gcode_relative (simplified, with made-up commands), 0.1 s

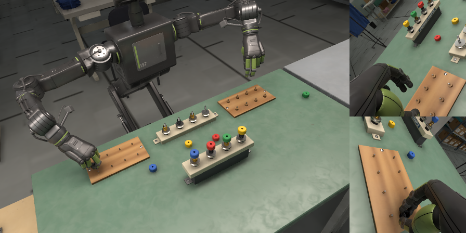R 435 -456 29, -1 0 -100, 79 61 -1, 6, tips 15 35 124, 24 55 125, 7 58 125, -10 43 56, -22 42 51. L 487 234 144, 1 -1 -100, -85 53 -1, 40, tips 15 -19 124, 24 -74 125, 6 -74 125, -10 -40 66, -21 -39 60. Base. Camera 1113 -468 743, -65 35 -67, 55 83 -10

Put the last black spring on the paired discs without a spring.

T1 G91 G1 X0.0 Y0.0 Z0.0 A0.0 B0.0 C0.0 S0.0
T2 G91 G1 X-0.3 Y18.2 Z1.8 A0.1 B0.1 C1.9 S41.0
